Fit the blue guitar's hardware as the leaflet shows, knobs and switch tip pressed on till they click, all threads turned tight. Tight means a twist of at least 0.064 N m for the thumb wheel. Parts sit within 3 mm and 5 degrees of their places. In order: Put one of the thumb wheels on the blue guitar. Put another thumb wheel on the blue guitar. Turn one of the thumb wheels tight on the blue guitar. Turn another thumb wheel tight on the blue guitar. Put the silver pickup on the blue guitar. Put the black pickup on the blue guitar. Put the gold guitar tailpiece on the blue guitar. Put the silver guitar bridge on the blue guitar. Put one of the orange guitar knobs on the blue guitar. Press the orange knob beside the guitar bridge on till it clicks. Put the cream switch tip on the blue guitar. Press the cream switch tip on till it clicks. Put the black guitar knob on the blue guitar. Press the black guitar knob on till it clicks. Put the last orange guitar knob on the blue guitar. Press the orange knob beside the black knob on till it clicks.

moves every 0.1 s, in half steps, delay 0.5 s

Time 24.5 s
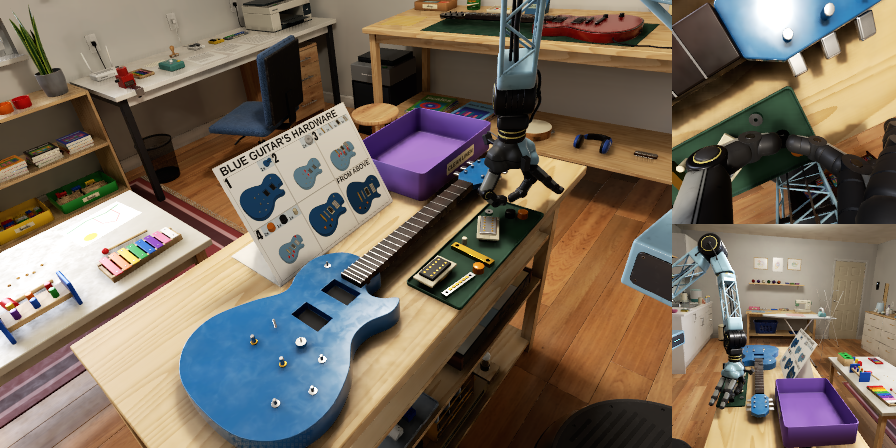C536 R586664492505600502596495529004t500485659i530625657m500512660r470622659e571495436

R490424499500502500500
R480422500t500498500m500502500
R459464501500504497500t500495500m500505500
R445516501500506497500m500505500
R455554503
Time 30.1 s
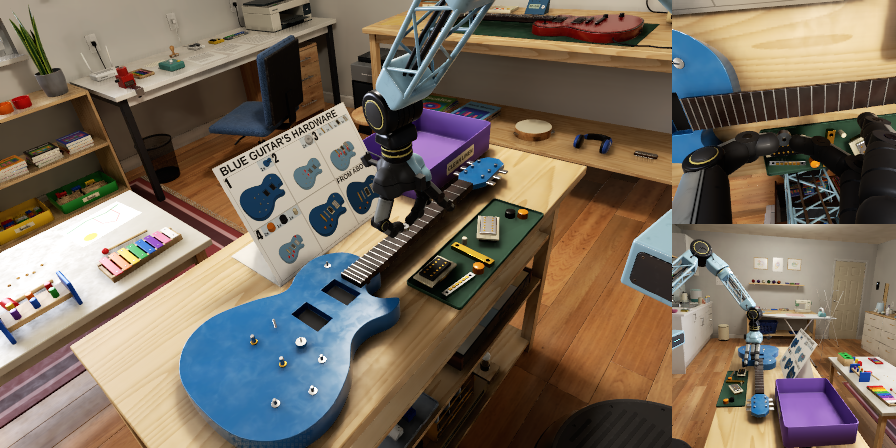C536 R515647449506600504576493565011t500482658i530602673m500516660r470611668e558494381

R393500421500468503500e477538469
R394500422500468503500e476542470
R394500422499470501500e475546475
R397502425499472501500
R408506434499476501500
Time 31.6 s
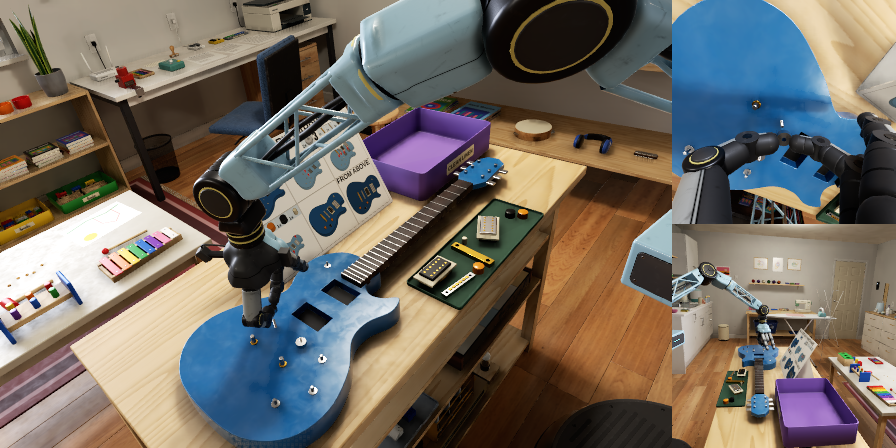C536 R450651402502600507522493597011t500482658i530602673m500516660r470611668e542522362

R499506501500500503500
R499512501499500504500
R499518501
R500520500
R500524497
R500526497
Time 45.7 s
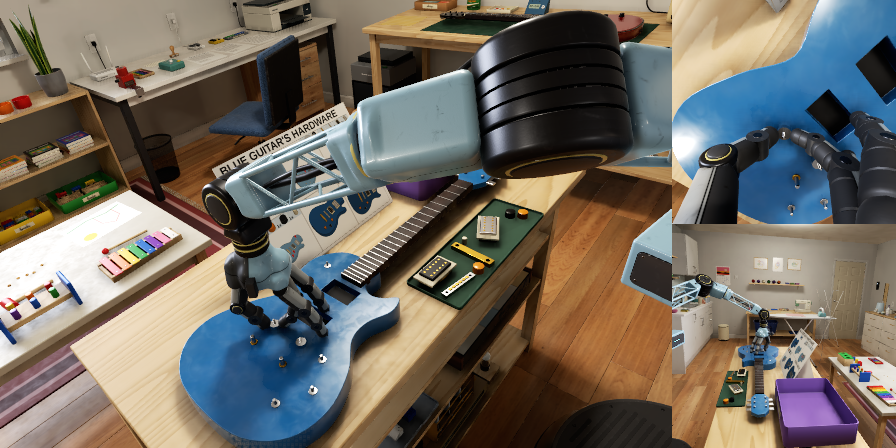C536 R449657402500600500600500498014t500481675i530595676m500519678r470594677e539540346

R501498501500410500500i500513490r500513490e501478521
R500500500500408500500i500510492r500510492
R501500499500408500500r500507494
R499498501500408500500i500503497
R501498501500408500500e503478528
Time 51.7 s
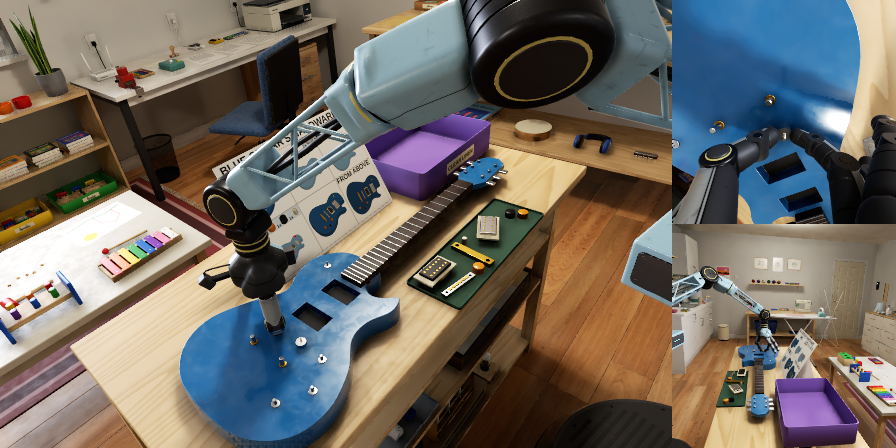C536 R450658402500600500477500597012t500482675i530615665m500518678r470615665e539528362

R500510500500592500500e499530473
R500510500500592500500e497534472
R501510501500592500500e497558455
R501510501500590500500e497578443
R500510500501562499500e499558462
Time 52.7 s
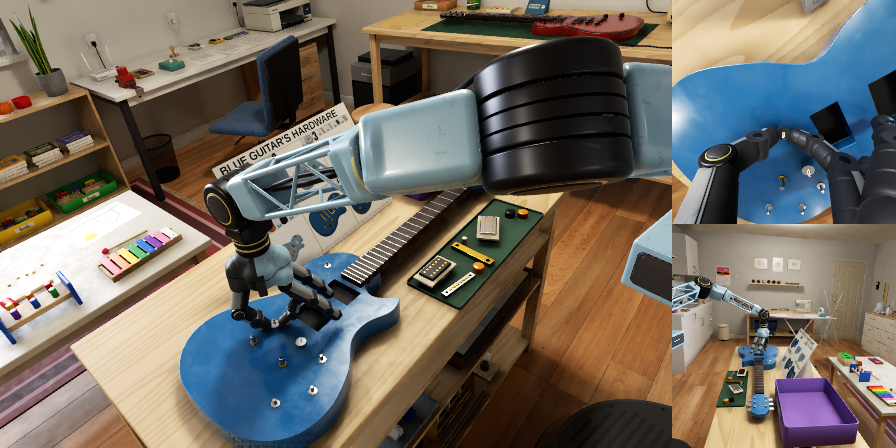C536 R450658402500600499599500515012t500481675i530615665m500517677r470615665e538546342

R500484503500462500500t500500499i500499500m500501500e503448531
R500490500500424500500t500499500i500500499m500501500e503412568
R499494501500406500500i500503497m500502500r500504497e503402591
R499496499500402500500t500498501i500507494r500506495e504418592
R497494497500402500500t500498501i500507495m500501501r500507494
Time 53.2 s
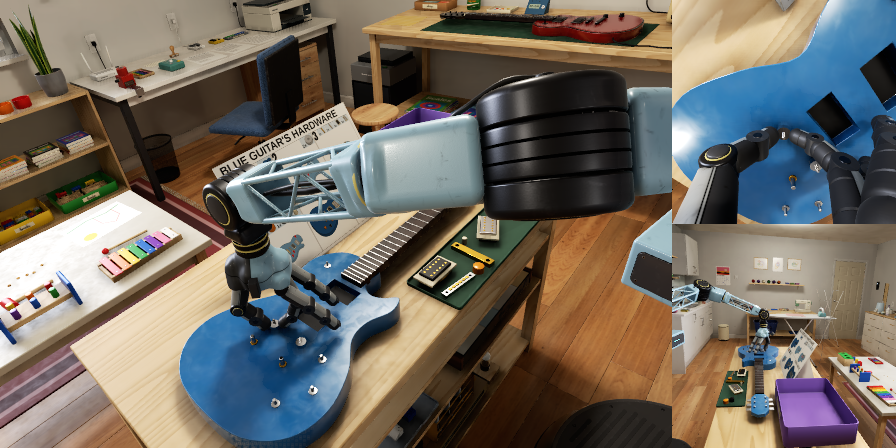C536 R450658402500600500600500504013t500481675i530616664m500517678r470615665e538548340

R500496500500404500500t500498501i500506495r500505495
R501500499500406500500r500504497
R501500499500404500500i500501499
R501498501500404500500i500505496
R501500501500404500500t500499500i500505496
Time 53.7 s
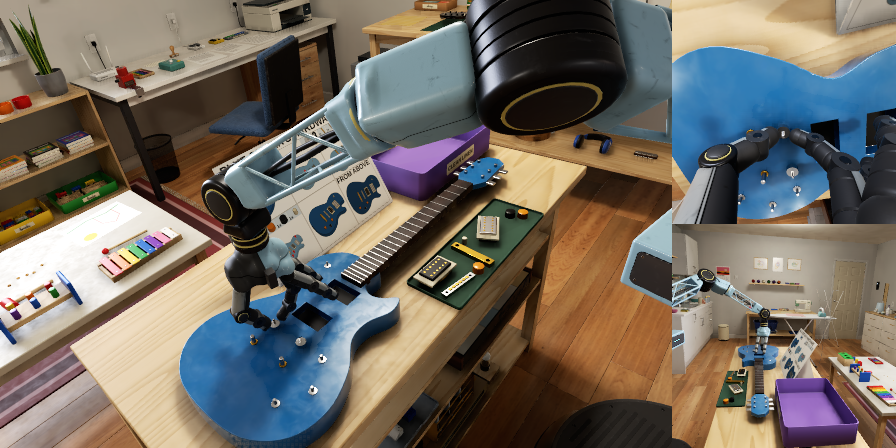C536 R450656403500600500579500562013t500481675i530618662m500517677r470618662e539530357

R501500501500406500500
R501500501500404500500
R501500501500402500500
R500500500500402500500r500500499e503490537
R500498500500402500500
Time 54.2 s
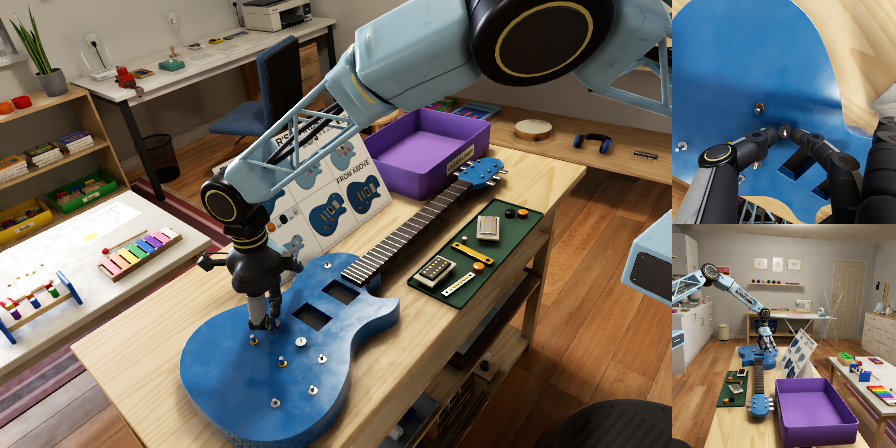C536 R449656402500600500503500600015t500480676i530622659m500518678r470624657e540523367

R500498500501400499500r500501499
R501498501501400499500m500498499
R501500501500400500500t500505499i500500499m500491497r500499502
R501500501499400499500t500502500i500501499m500498500r500500501
R501500501500400500500t500505499i500501499m500493498r500498502
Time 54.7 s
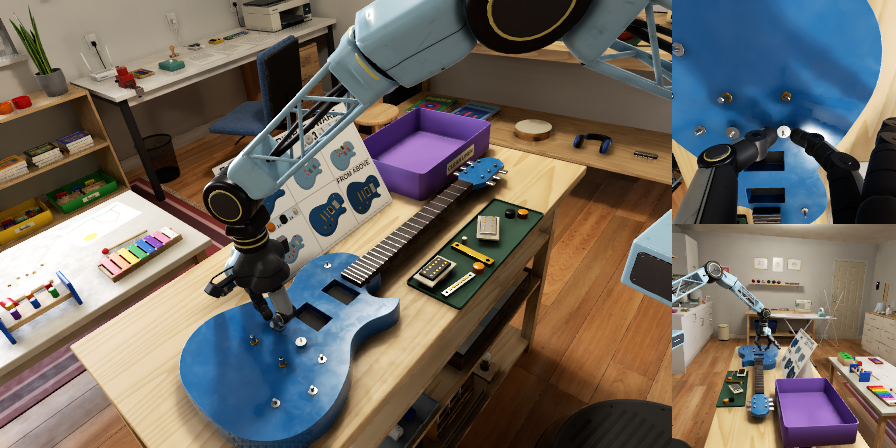C536 R449656402500600500425500566016t500479676i530623658m500518678r470624658e541519378

R500500500500400500500t500500501i500503497m500503501r500500499e501498538
R501498499500400500500i500504496m500503501r500501499
R500500500500400500500i500505496r500501499
R500500503500400500500t500499500i500503497
R500500500500400500500i500504497
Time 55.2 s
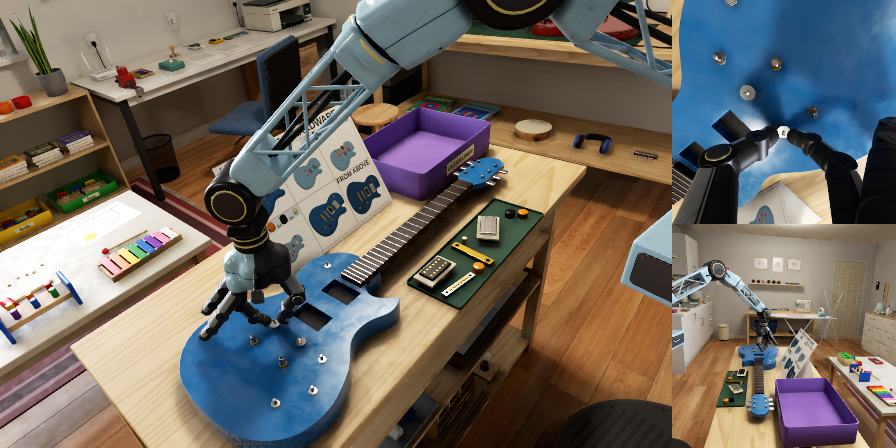C536 R450656402500600500402500481009t500481675i530621660m500513677r470624657e541517389

R500498500500402500500i500501499
R500500500501402499500
R501500501501400499500
R500500500500400500500i500502498e503510537
R501500501500400500500
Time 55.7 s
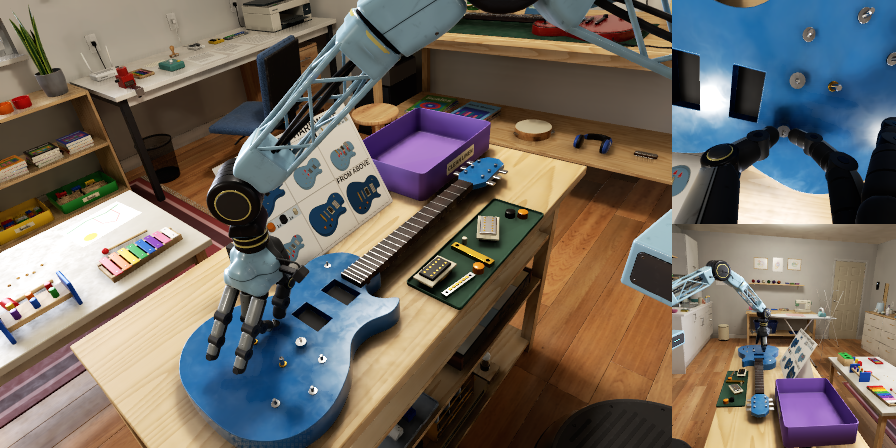C536 R450656402500600500455500411011t500481676i530623658m500516678r470625657e542517401

R501500499500400500500
R500500500500400500500
R500506500500418500500
R500520500500456500500
R501526499500506500500
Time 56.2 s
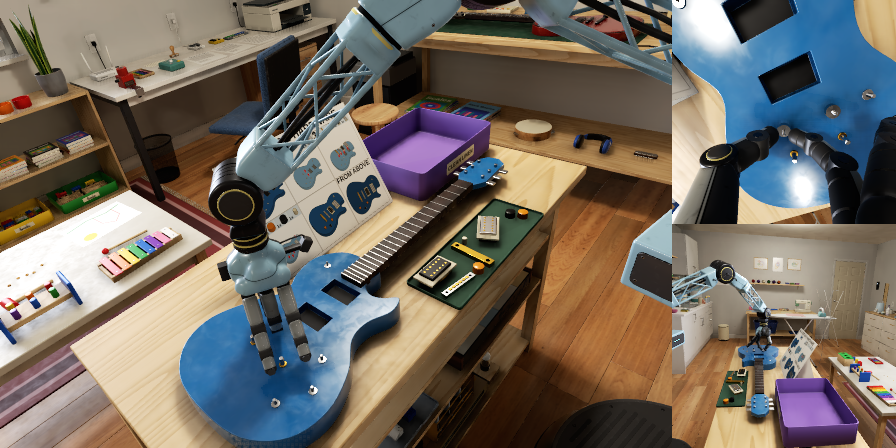C536 R450656402500600500543500410012t500481676i530622659m500516678r470625657e543519412

R500518500500556500500
R501512501499590499500
R501512501499602499500t500502499i500502498m500497499
R501512501500604500500t500506498i500499500m500490497r500496504
R503512500500604500500t500510496i500496503m500483493r500493506e493492451
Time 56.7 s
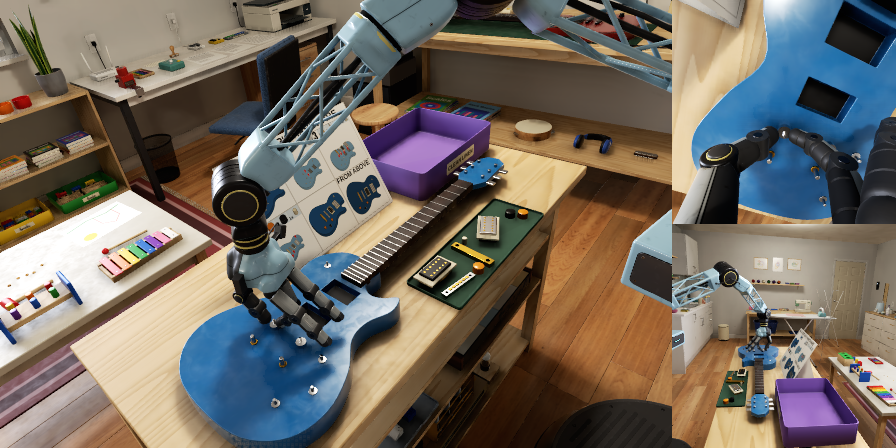C536 R450657402500600500593500462012t500481676i530622659m500516678r470625657e544523420

R503510500499604499500t500515494i500494505m500476489r500493506e492494449
R503510500499604499500t500513495i500495504m500480491r500492506
R503510500500604500500t500509498m500486495r500492506
R503510500500604500500t500505499i500501499m500492498r500493505
R503510500500604500500t500503500i500503497m500494499
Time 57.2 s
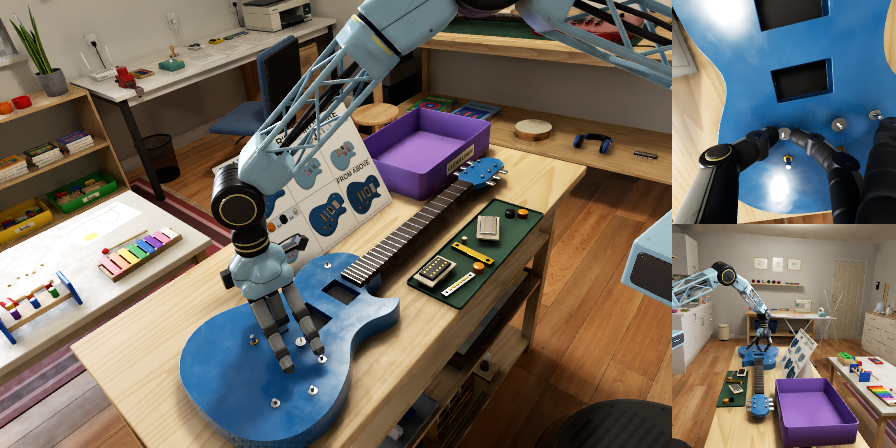C536 R449658402500600500547500412013t500482675i530621660m500518678r470624657e542521413

R501510499497604500500i500505496r500499500
R501512499497604500500i500506495m500493498r500502498
R501512499499604501500
R503512497500604500500
R501512496500604500500e493510448
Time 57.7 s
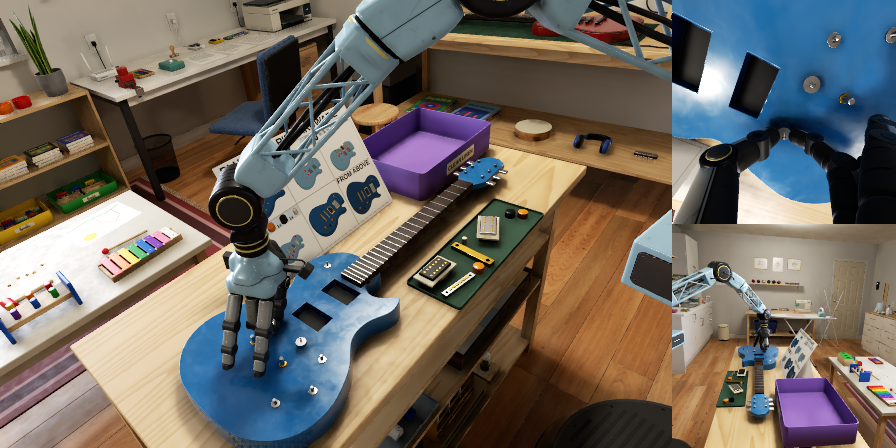C536 R449658402500600500458500409011t500482675i530613667m500517677r470613667e541519401

R500512497499604501500r500500501e493512448
R500512497499604501500i500504497r500499501
R500512497499604501500
R500512497500602500500r500500499
R499512496501602501500r500499500
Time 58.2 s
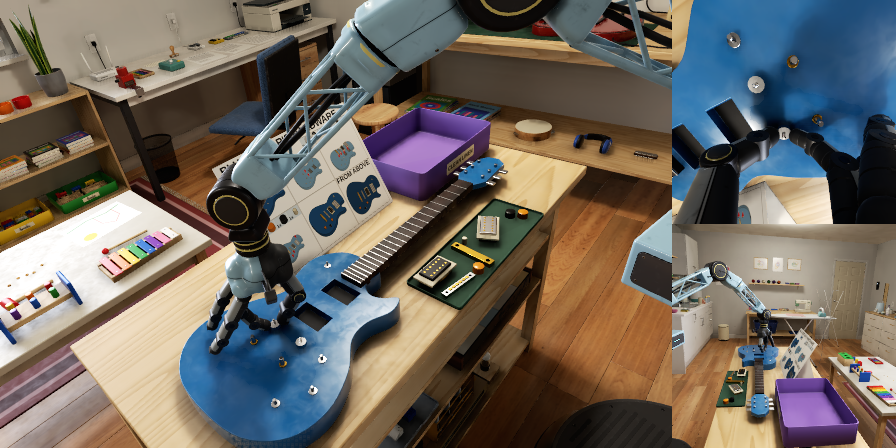C536 R450658403500600500403500477012t500482675i530613667m500517678r470613666e541519390

R497512497501602501500
R499512499500602503500
R499512499500600503500e496522453
R499512499501600501500e496526451
R499512499501600501500e494526455
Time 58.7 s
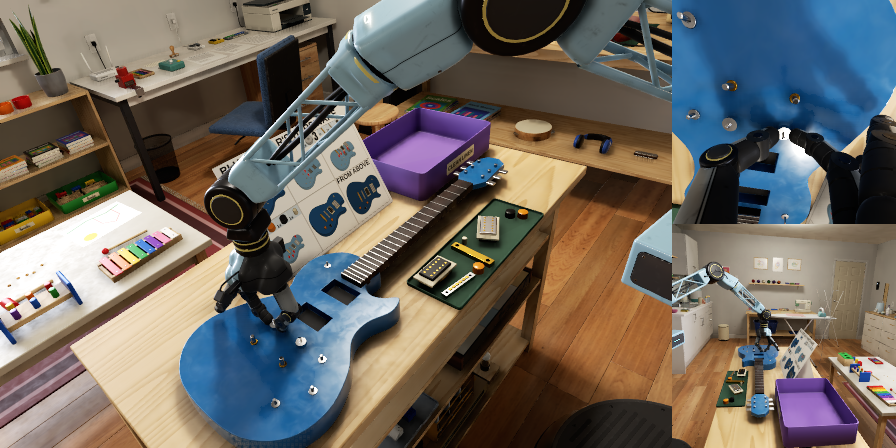C536 R450658403501600500422501563012t500482675i530615665m500517678r470612667e540521379

R497512500500600500500e496526459
R497512500500600500500
R497512500501598501500
R500512500503598500500
R500512500501596499500e496536459
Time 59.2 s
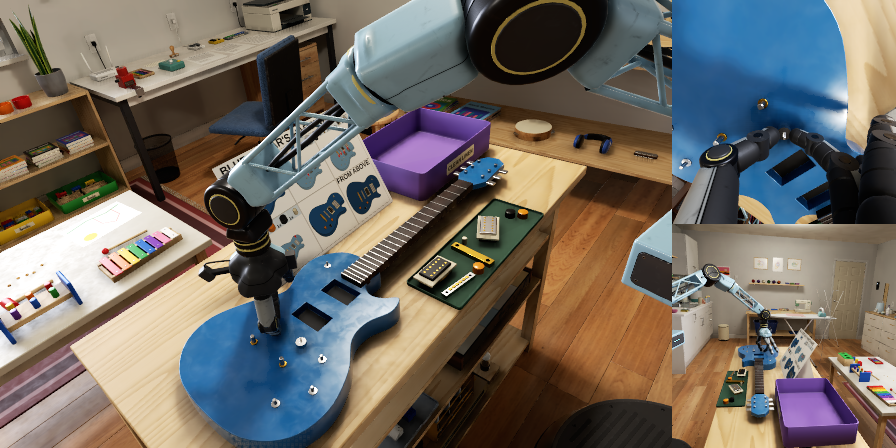C536 R450658402500600500499500600012t500482675i530615665m500517678r470611667e539525368

R499514501500598500500e494558438
R500514503500600500500e494584418
R500512500501576499500e497578429
R500512500501536499500e499544465
Rt500503499
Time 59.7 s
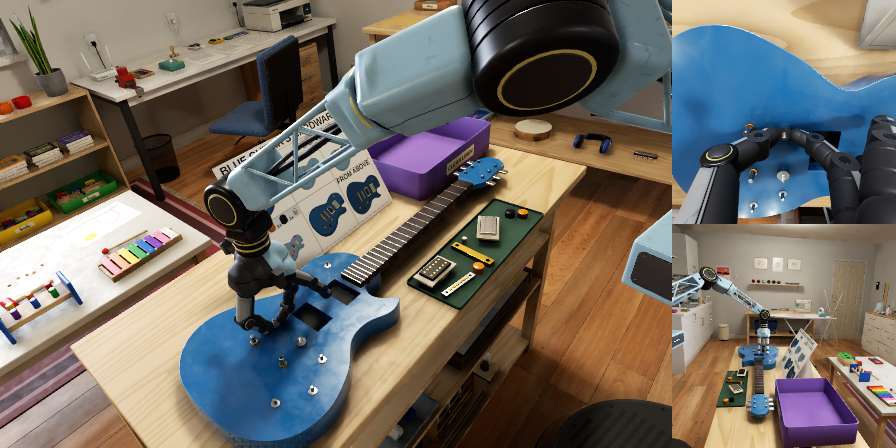C536 R450658402500600500576500565012t500482675i530615665m500517678r470611667e539530359

Rr500501500
Rm500494498
R500502503t500501500i500501499m500497499r500499500
R500488500t500500501i500501500m500500501r500499500
R500484500500474500500t500499500m500501500e503468520
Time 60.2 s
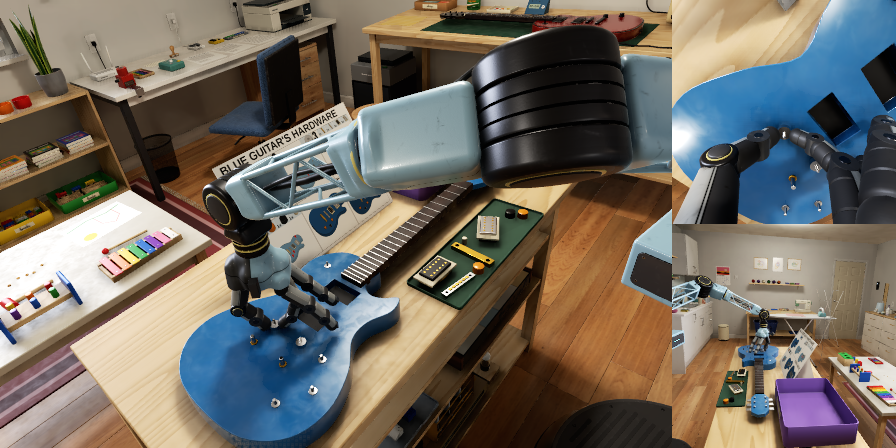C536 R449658402500600500600500504012t500482675i530615665m500517678r470611667e538543345

R501486501500436500500i500501499e504432558
R499492504500412500500t500499500i500504497r500504497e503424579
R499496501500408500500t500498500i500506495m500501500r500508494e504444564
R500498497500408500500i500506495r500508494
R501500499500406500500i500504496r500507495
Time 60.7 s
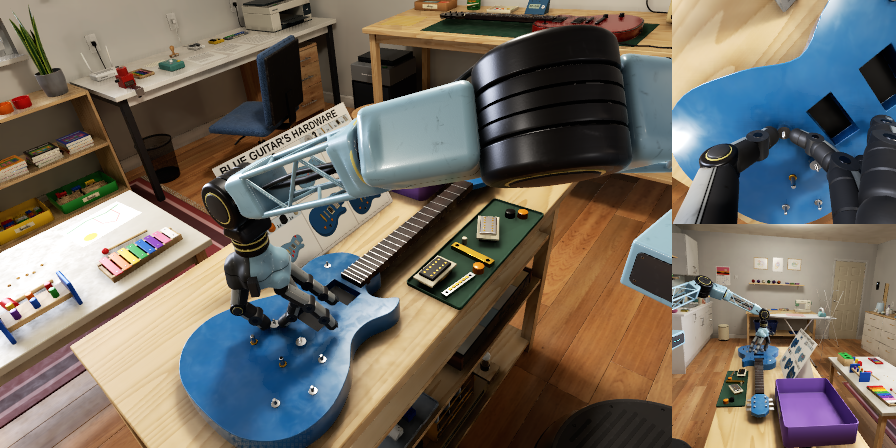C536 R450657402500600500600500505013t500481676i530615665m500517678r470611667e538542345

R499498501500406500500i500505496r500505497
R501500501500404500500r500504497
R500498500500404500500i500505496r500503498e503482531
R501498501500404500500i500504496
R501500501500406500500r500504497
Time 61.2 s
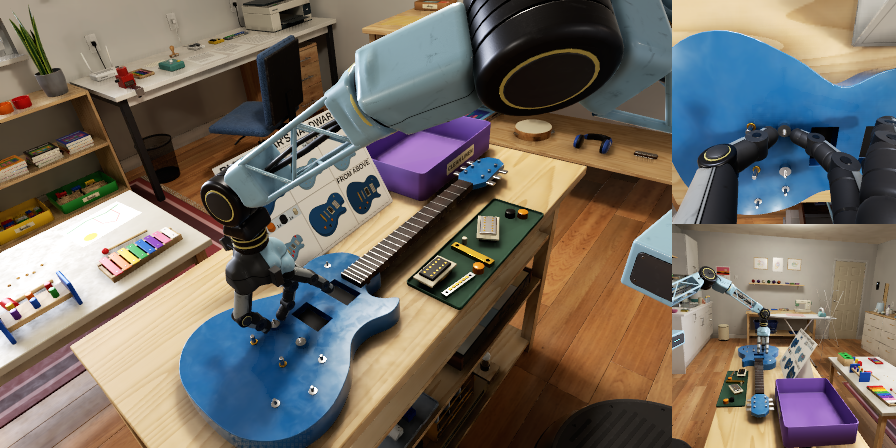C536 R450656402500600500567500575015t500480675i530619662m500518678r470619661e539528359

R501500499500404500500r500503497
R500500500500404500500r500501499
R500500500500402500500
R500500500500400500500e501488538
R501498501500400500500
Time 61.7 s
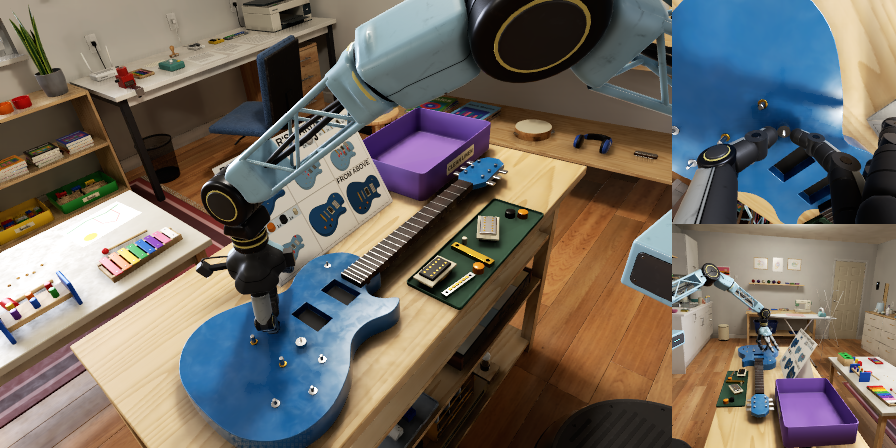C536 R449656402500600500486500599016t500479675i530624658m500518678r470623659e540523368

R501498501500400500500t500501500m500499500
R501500501501400499500t500502500i500499501m500496499
R501500501501400499500t500499500i500500501m500501500
R500500500500400500500t500501500m500498500
R499498501499402499500t500511496i500495504m500484494r500497503e503498542
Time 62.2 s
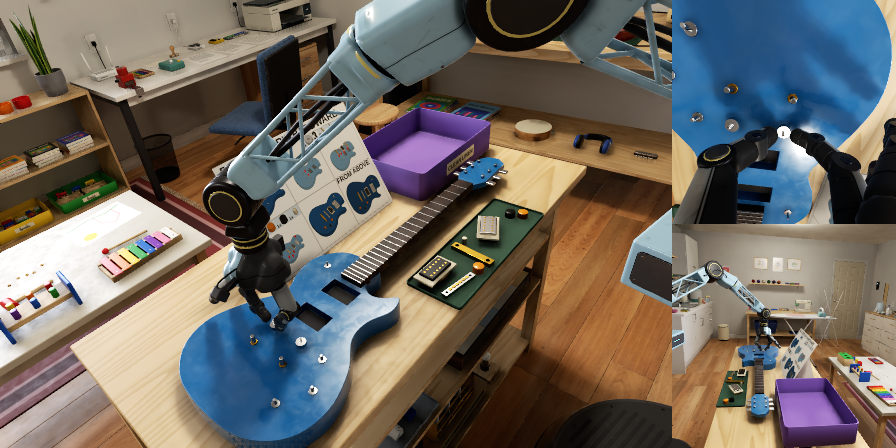C536 R449656402500600500414499551016t500479675i530625657m500518678r470625657e541519378

R501498501499402499500t500500501i500499500m500500501r500500499
R501500499500400500500t500508498i500499500m500489496r500498502
R501500501500400500500t500496502i500505496m500508503r500502498
R500500503500400500500i500508493m500506502
R500500500500400500500m500508503
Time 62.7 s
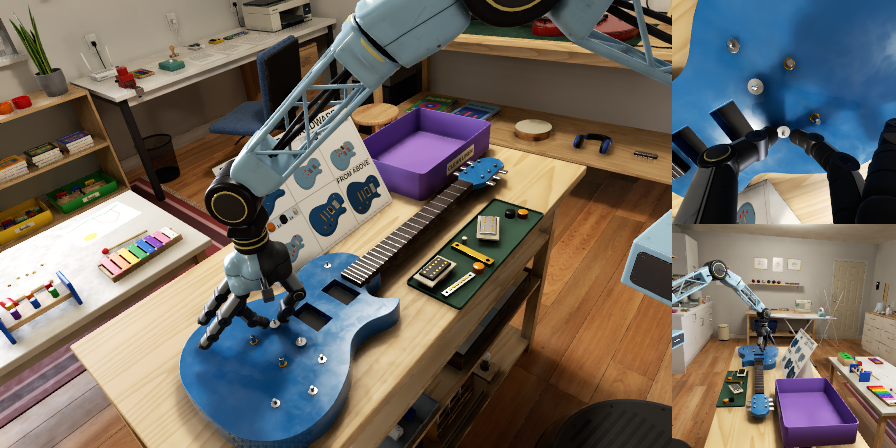C536 R450656402500600500407500463013t500480675i530624657m500516677r470625657e541517390

R500500500500400500500i500504496m500503501r500502498
R500498500500400500500e503508537
R501500501500400500500m500499499
R501502499500400500500i500503497
R501500501500402500500
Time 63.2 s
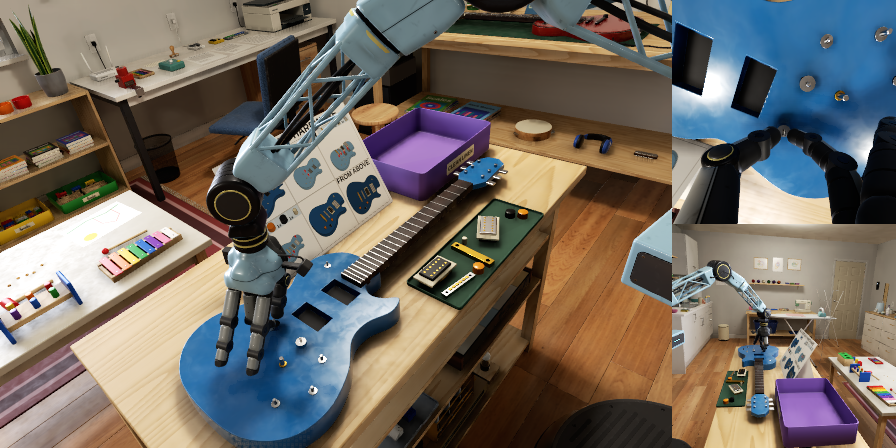C536 R450656402500600500472500404010t500483675i530623659m500516678r470623659e542517401

R500500500500400500500
R500500500500404500500
R500512500500436500500
R501526501500480500500
R501524499500534500500
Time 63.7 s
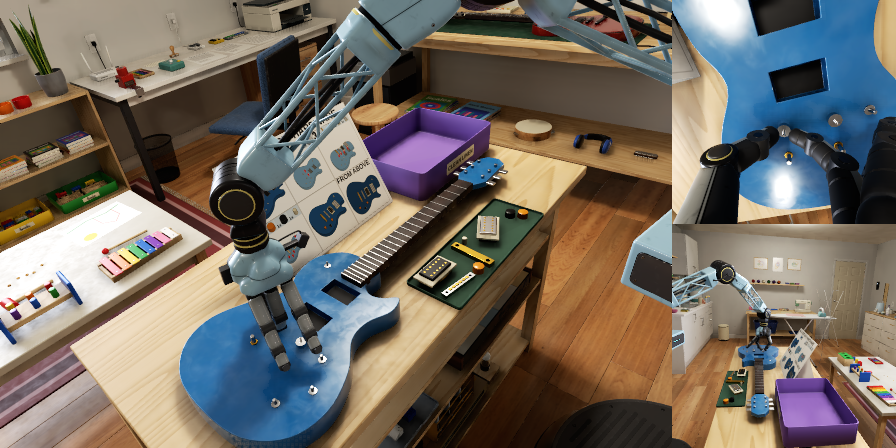C536 R450656402500600500559500419012t500481676i530622660m500517678r470622659e543519412

R501512499500576500500
R501512499499598499500t500504499i500501499m500492498r500501499
R501512501499604499500i500499501m500493498r500499500e492492452
R503512503499604499500i500498501r500498501
R503512500500604500500i500499501r500499501
